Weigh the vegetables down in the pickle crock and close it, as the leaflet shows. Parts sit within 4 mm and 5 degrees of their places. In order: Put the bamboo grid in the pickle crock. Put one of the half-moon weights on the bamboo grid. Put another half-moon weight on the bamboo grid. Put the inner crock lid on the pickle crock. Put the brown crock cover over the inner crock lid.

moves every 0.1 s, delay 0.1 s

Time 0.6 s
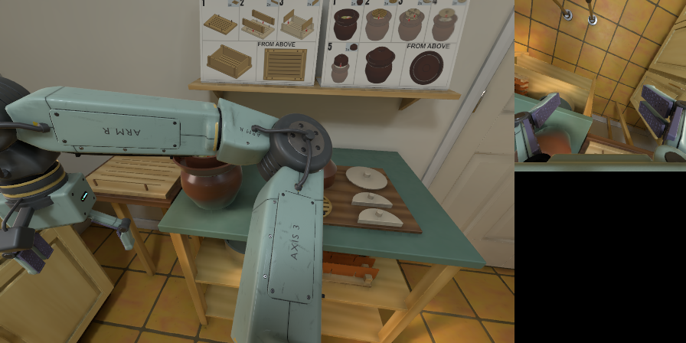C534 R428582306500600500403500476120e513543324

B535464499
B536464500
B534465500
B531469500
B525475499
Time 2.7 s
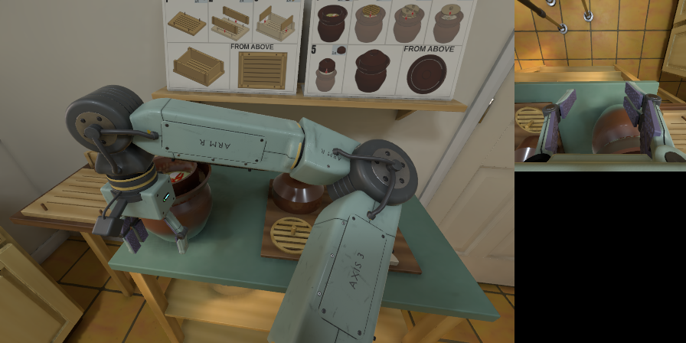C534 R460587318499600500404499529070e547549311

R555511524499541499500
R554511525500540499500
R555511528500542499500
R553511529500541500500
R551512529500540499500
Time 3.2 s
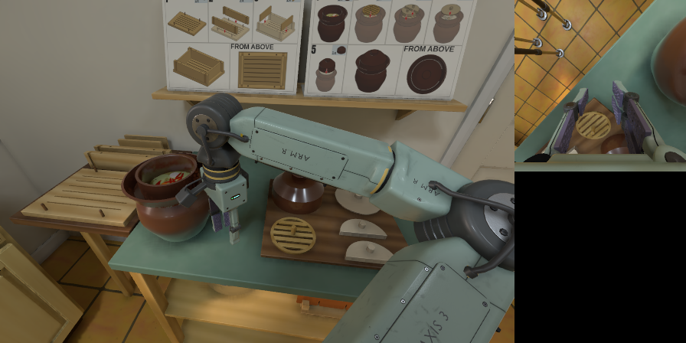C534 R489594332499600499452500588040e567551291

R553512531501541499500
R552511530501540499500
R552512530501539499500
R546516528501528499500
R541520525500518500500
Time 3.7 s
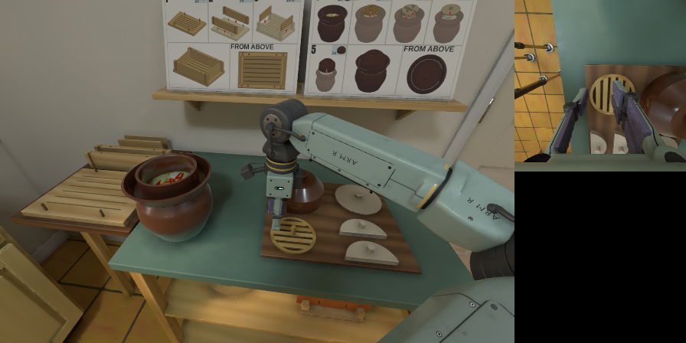C534 R517601348500600500520500598040e574552279

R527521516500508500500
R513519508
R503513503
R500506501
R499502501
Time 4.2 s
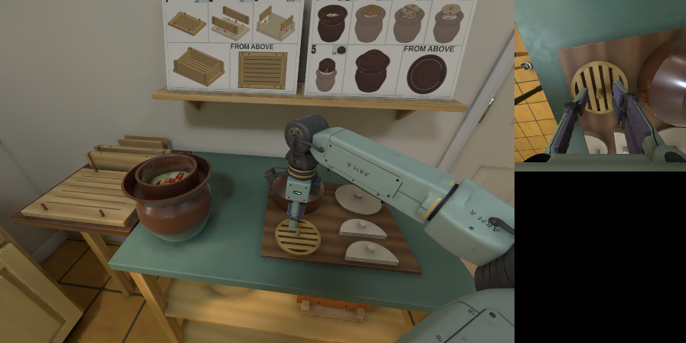C534 R524609352500600499527501596040e576557279

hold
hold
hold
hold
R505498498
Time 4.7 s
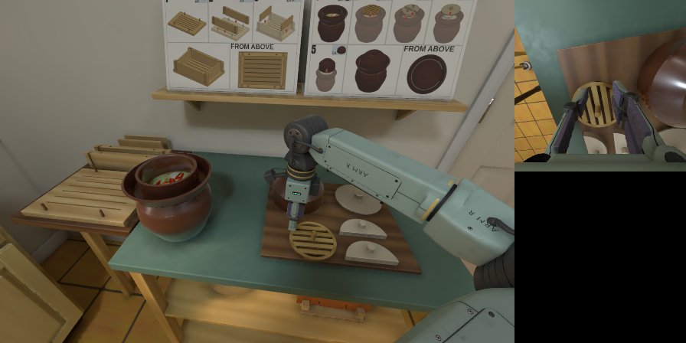C534 R524609353500600500527500596040e576557279

R511496495
R519496492e505497484
R523497491
R520500492
R513503495
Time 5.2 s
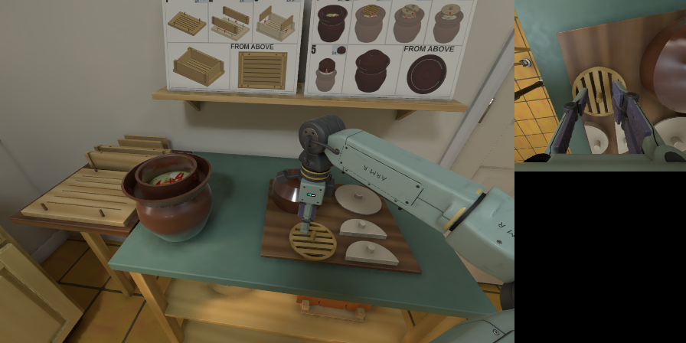C534 R533608349500600500527500596040e579557271

R507504498
R503503499
hold
R500501500
hold
hold
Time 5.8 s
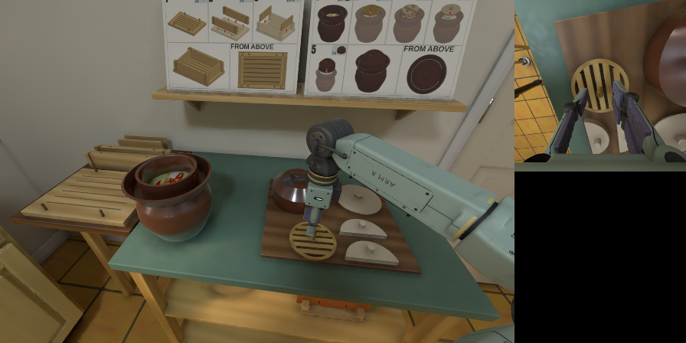C534 R535609348500600500527500596040e579557270

R502497499
R505495498
R506497498
R506501498
R504503499
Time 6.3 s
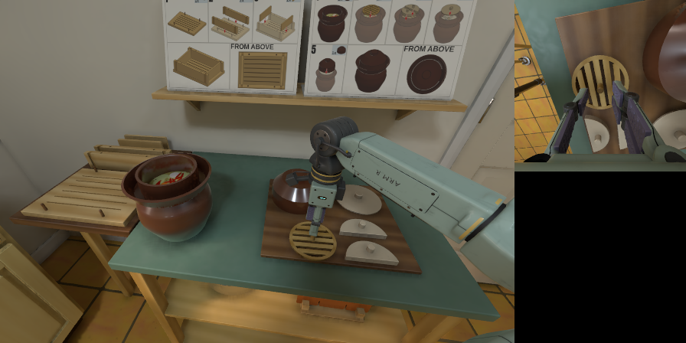C534 R538608347500600500527500596040e580557268

R501504500
hold
hold
hold
R500509499
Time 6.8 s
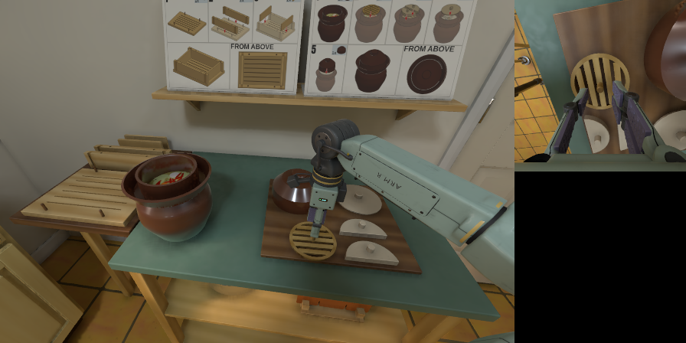C534 R538609347500600500527500596040e580558268

R500518499
R500521499
R500518500500500500460
R500511500
hold
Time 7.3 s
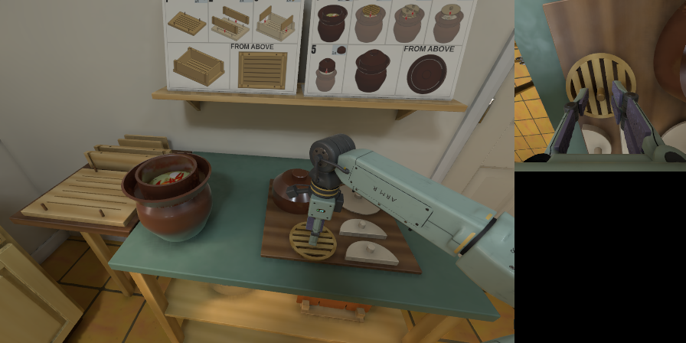C534 R538618347500600499527501596033e581562268

R500501500
R500500500
hold
hold
R500490500
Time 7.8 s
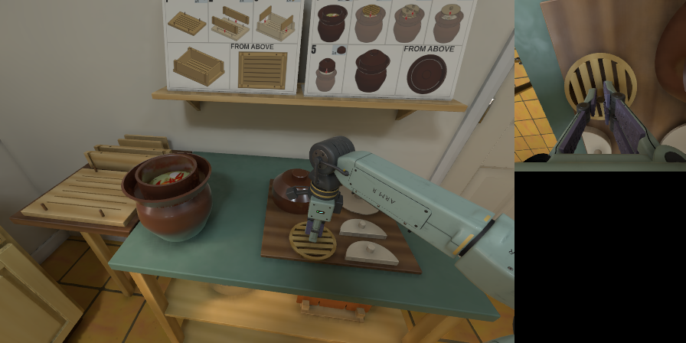C534 R538618347500600500527500596011e581562268

R498479500
R490468502
R481460504
R469458506
R460461508500501500500
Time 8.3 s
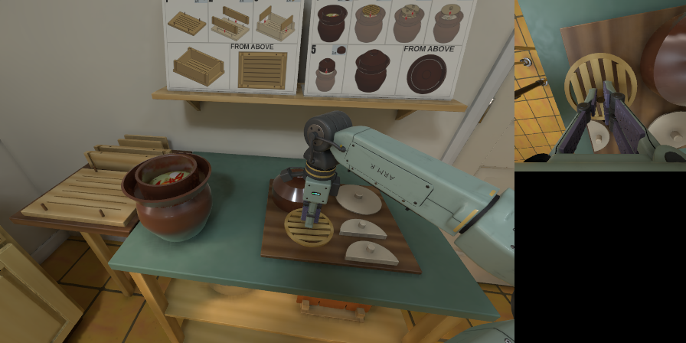C534 R530601349500600500527500596010e577553273

R455463509
R454464509
R453464509e477489535
R453464509500501500500e475491535
R452466510
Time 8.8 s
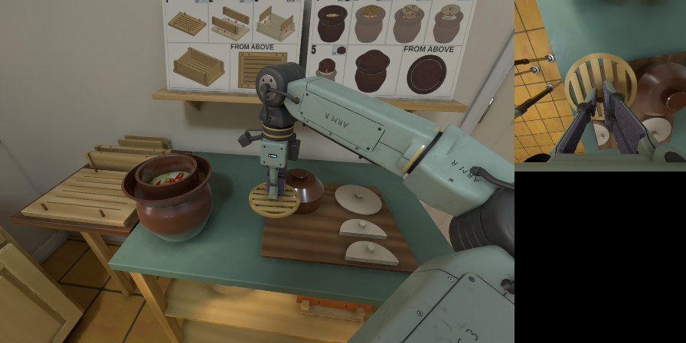C534 R505581353500600500528500596010e564543290

R452467509
R449469510
R448473510e462492533
R446479511e460498534
R444484511501501500500
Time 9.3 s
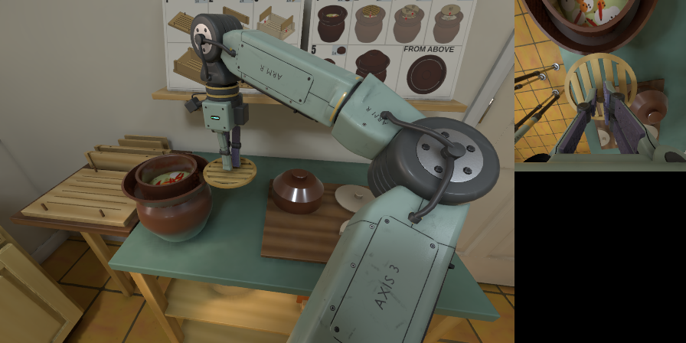C534 R477565359500600499528500596010e543536306

R442489511
R443493511501501501500
R446498511
R450502510
R463505508
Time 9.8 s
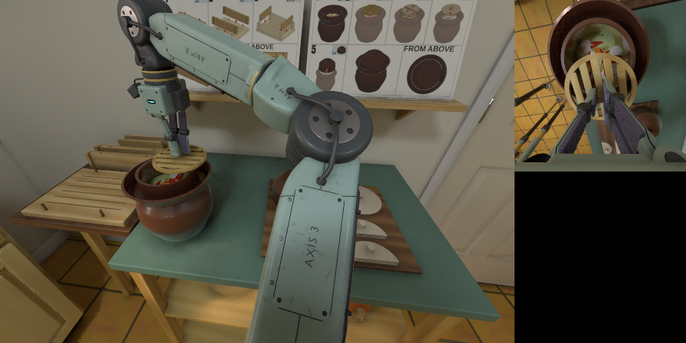C534 R447562364500600500530500595010e517532317

R475507506
R489509503
R497508501500500500500
R501506500
R501504500
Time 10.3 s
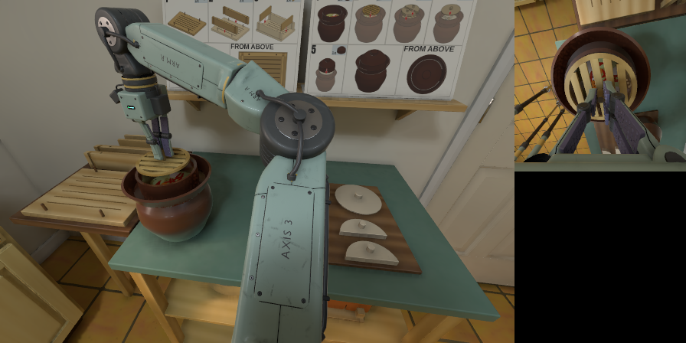C534 R440566365500600500530500595010e512534320

hold
hold
hold
R501505500500501500500
R502511500500502500500
R502516500500502500500
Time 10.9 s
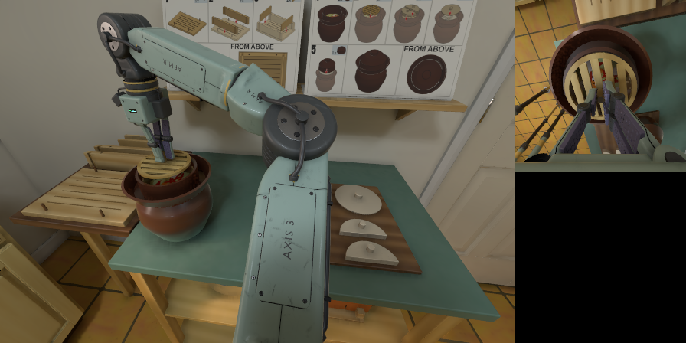C534 R441568365500600500531500595010e514535320

R501518500
R500523500
R500525500
R500523500
R500519500
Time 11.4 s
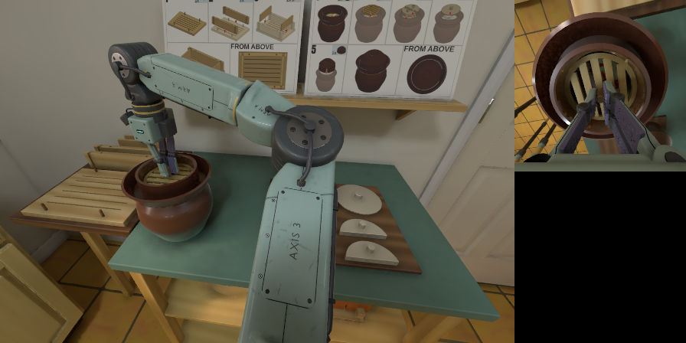C534 R441580365500600500532500595010e517540322

R500512500
R500507500
R500503500
hold
hold
R500501500500500500520
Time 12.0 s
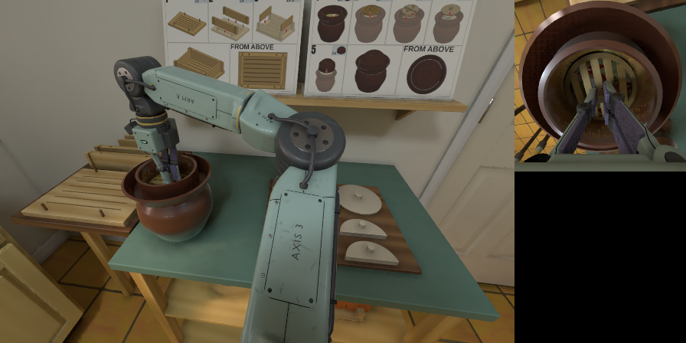C534 R441584365500600500532500595010e518541322

R500500500
R499499500
R499496500
R500488500
R501478500500500500510
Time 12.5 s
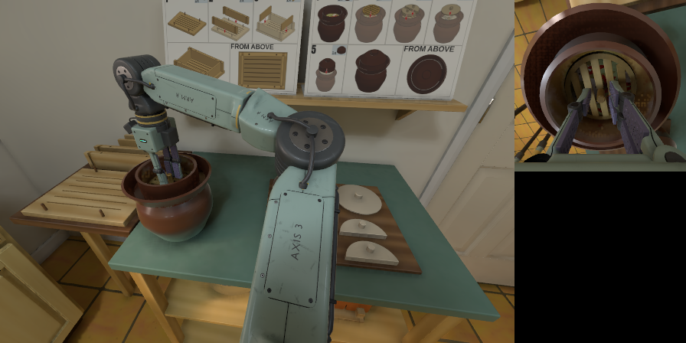C534 R441582365500600500532500595030e518540322

R503470499
R509467499
R525474498500502500500e514495493
R542484497500506500500e530504492
R555495496500512500500e543506486
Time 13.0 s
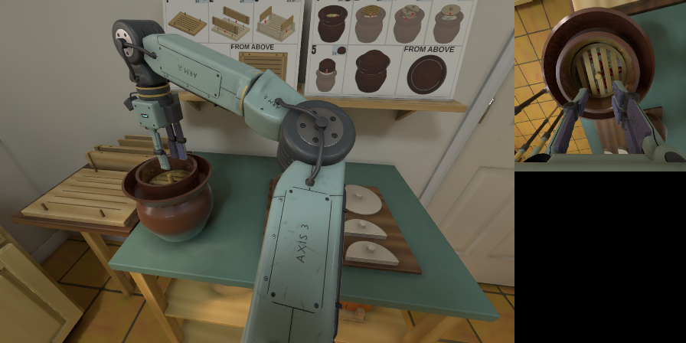C534 R451568364500600500536500593040e523537318

R563502496500517500500
R564508495499519500500
R565512495499521499500
R563515496499521499500
R562518496499522500500
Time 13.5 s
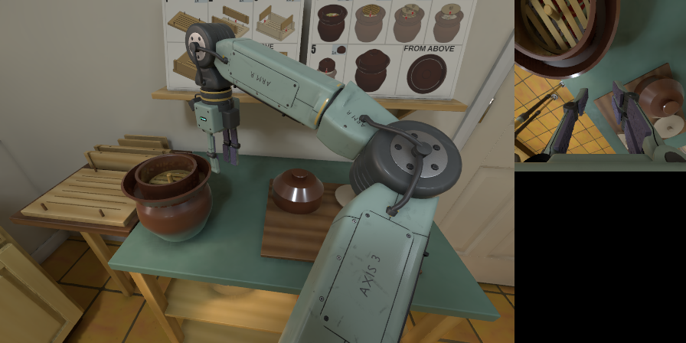C534 R485572362500600500566500575040e549540305

R562520496499522500500
R561520496500521499500
R562522496500522499500
R560521495500521500500
R562522496500522500500
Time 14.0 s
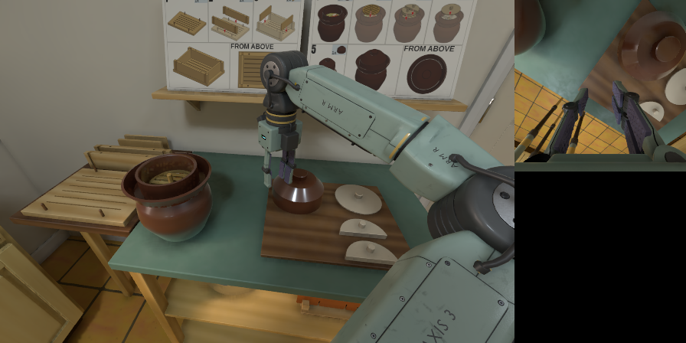C534 R519583360500600501591500542040e567546287

R560521496499521499500
R560520496499521499500
R561521496500521500500
R561521496501520500500
R561523495500519499500e510506478
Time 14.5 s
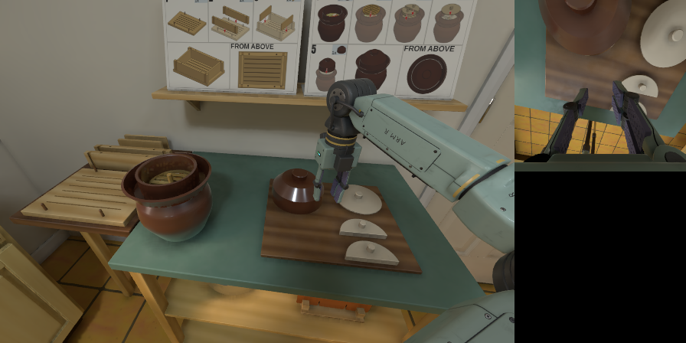C534 R552595358499600500600501504040e576552273

R555524496500514499500e507505484
R548526497500509499500e507510488
R533526498
R516522499
R506514500
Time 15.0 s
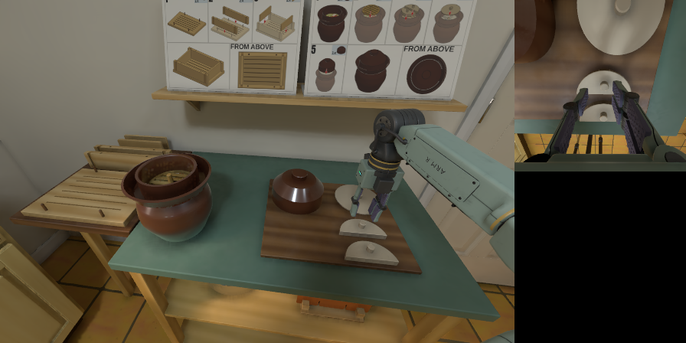C534 R574608357500600500599500489040e580557267

R501507500
hold
hold
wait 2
R501506500500501500500
R501513499
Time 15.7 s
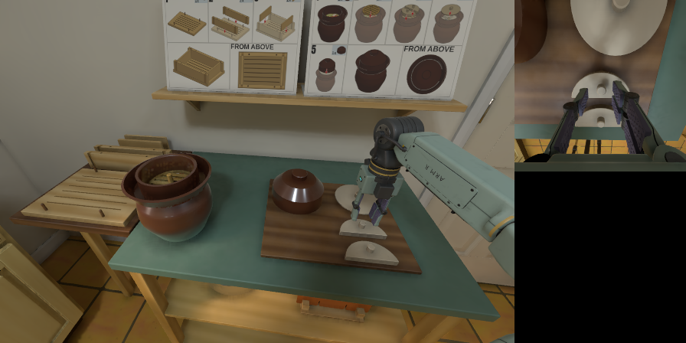C534 R574610357500600500599500489040e580558267

R501515499
R500512500500500500460
R500508500
R500504500
hold
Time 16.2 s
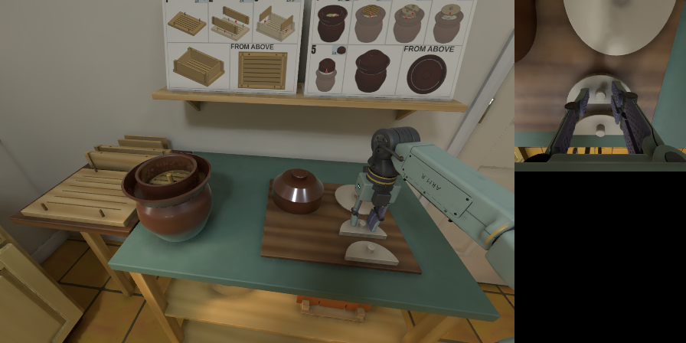C534 R574616357500600500599500488030e581561267

hold
hold
R500490500
R497479500
R488469502
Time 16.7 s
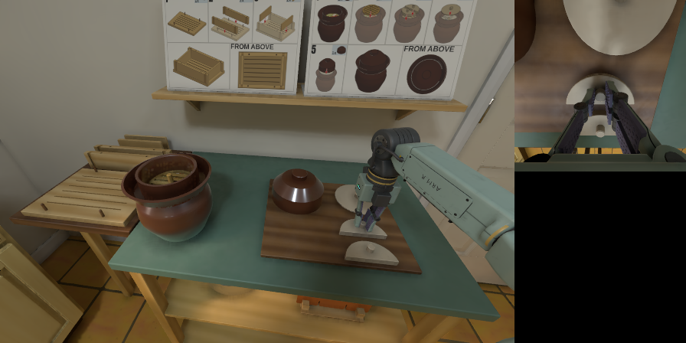C534 R574614356500600500599500488017e581559267

R477465503
R464464505
R453467507
R446470508
R444472508
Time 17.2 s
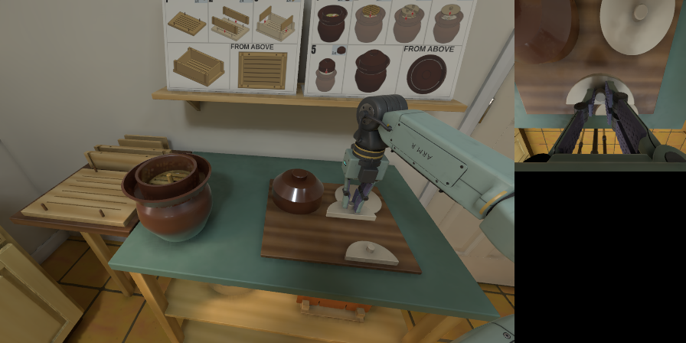C534 R556596359501600500599499488017e575548273

R445474508e488497526
R445474508e487499528
R446475508
R444473508
R445474508
